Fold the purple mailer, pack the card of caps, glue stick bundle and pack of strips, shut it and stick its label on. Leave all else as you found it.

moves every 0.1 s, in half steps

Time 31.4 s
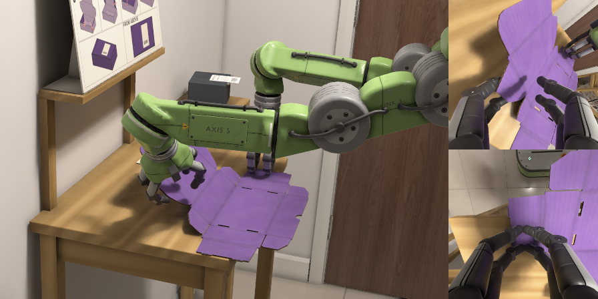C521 R532664651499600500473500404000t519494646i518506646m482508646r482496646e606596632 L486648584515574565585457529044t518530647i518470647m482470646r482530647e552593536

Rt499526485i500466477m500465477r500534476
Rt499527483i500464474m500463474r500536473
Rt499526484m500464475 L502496502501504504500
Ri500465475r500535474 L511486498502516511500
L519480498503524517500
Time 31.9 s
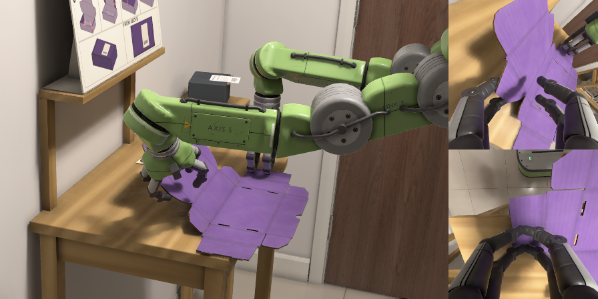C521 R532665651500600501473500404000t519496645i518505645m482507645r482498645e606597632 L488646584516574565590461522044t518530647i518470647m482470646r482530647e553594536

L521478498504526519500
L521480496505526517500i500501499
L522482492505522517500
L524486492505520515500
L526486491505520515500
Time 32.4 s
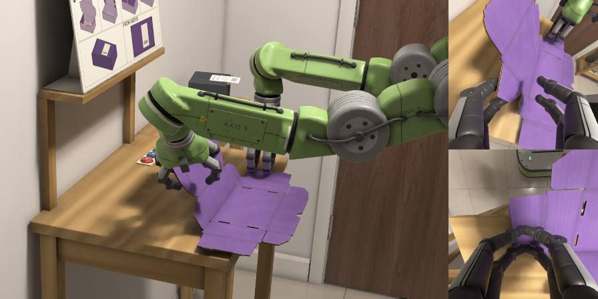C521 R532665651500600501473500404000t519496645i518505645m482507645r482498645e606597632 L495641582517574565597478501045t518530647i518468646m482470646r482530647e560596535

L524488490503520515500i500502500
L526490491504518513500i500503500
L527492489504518513500
L529494489504518513500
L529496489505520515500i500504499
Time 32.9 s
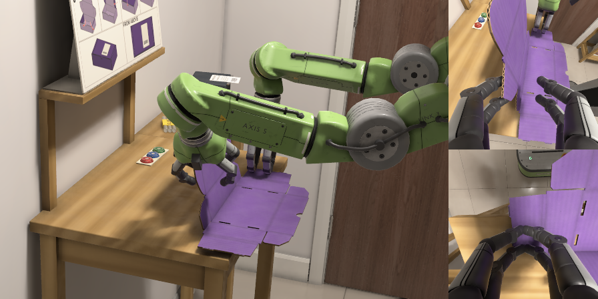C521 R532665651500600501473500404000t519496645i518505645m482507645r482498645e606597632 L503638578516574565598492484045t518530647i518468647m482469646r482530647e567598533

L529500487506524520500
L529504487506528522500i500505499
L529504487506530524500
L527504487506530524500
L521508488506526520500
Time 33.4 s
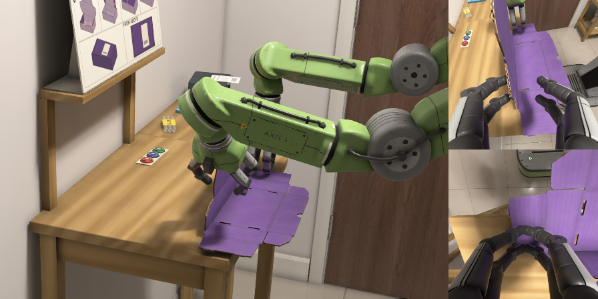C521 R532665651500600501473500404000t519496645i518505645m482507645r482498645e606597632 L511638574517575565590515460044t518530647i518469647m482470646r482530647e576602532

L516510491507524518500
L516510493507524518500
L516510491504524519500i500505500
L516510491504524519500
L514510492505524517500
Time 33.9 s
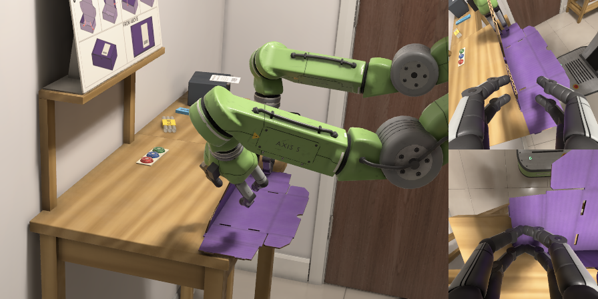C521 R532665651500600501473500404000t519496645i518505645m482507645r482498645e606597632 L516641571517574565575532443043t518530647i518471647m482470646r482530647e580604531

L511510494505524515500i500504499
L509512496506524513500i500503499
L507510495504526511500
L505510495504526511500i500502499
L505510495504526513500
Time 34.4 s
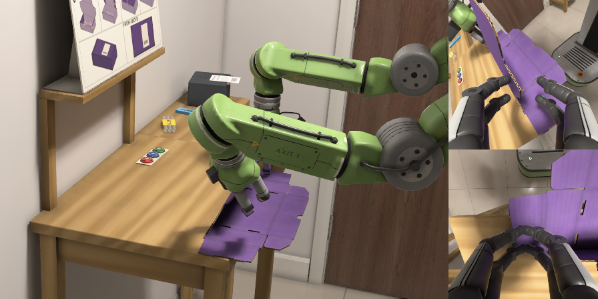C521 R532665651500600501473500404000t519496645i518505645m482507645r482498645e606597632 L519643569523574564556544429043t518530647i518471646m482470646r482530647e580605530

L505512495504526513500
L505512497506524509500
L500510498505520507500i500502500
hold
hold
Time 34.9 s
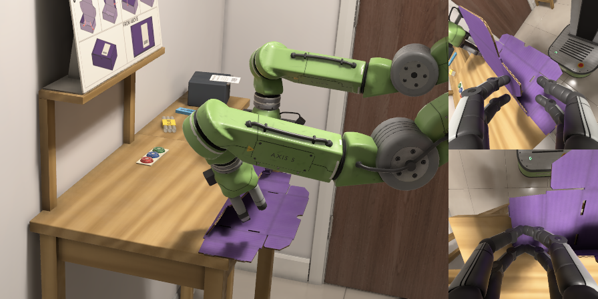C521 R532665651500600501473500404000t519496645i518505645m482507645r482498645e606597632 L520645568528573562540550423043t518530647i518471647m482470646r482530647e579605530

hold
Li500502500
hold
L497504506i500501500
Le496508501
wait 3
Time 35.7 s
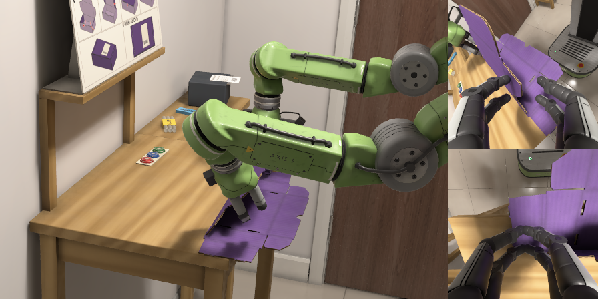C521 R532665651500600501473500404000t519496645i518505645m482507645r482498645e606597632 L520645568528573562540550423043t518530647i518471647m482470646r482530647e578605530

L498504502504512503500
L500506502507522507500
L500508500506524509500
L500510500506524509500i500501499e485484501
Re505516497 L496510499507526507500e479478502
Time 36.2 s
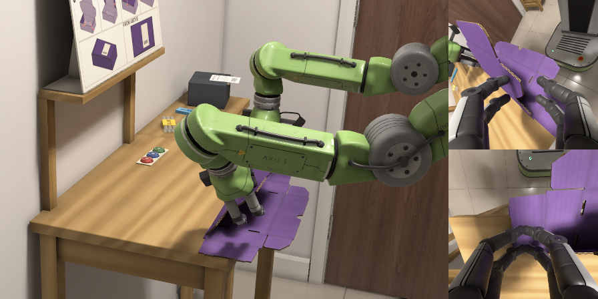C521 R532665651500600501473500404000t519496645i518505645m482507645r482498645e606596632 L520646568535572561521557421044t518530647i518470647m482470646r482530647e576604530

Re507522497 L494508501509526508500e475478501
L493508503511526508500
L491504504506526509500i500502500
L490504508490522508500
L488502512476516510500
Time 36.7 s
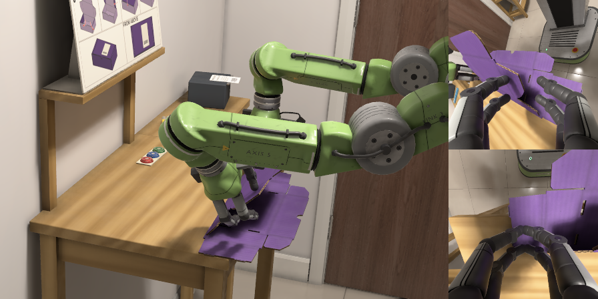C521 R532665651500600501473501404000t519496645i518505645m482507645r482498645e606597632 L519648568542574552499558418044t518530647i518470646m482470646r482530647e569599532

L486500511467512510500i500502500
L487500514466512510500i500502500
L489500516466512510500
L489500516466512510500
L491500517466512510500
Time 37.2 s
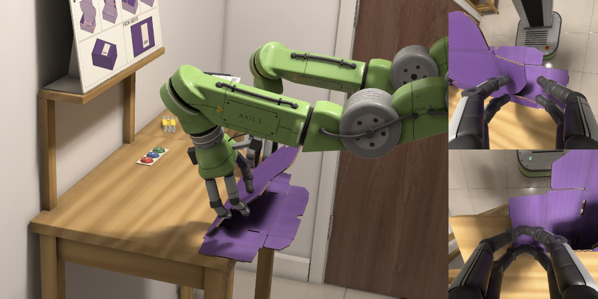C521 R532665651500600501473500404000t519496645i518505645m482507645r482498645e606597632 L516648570539589522485529406043t518530647i518471646m482470646r482530647e566596539

L492498519466512510500
L494496519467512510500
L496496520467512510500i500499501
L498496522467512510500
L499498528468512508500t500497500i500502501m500503500r500496500
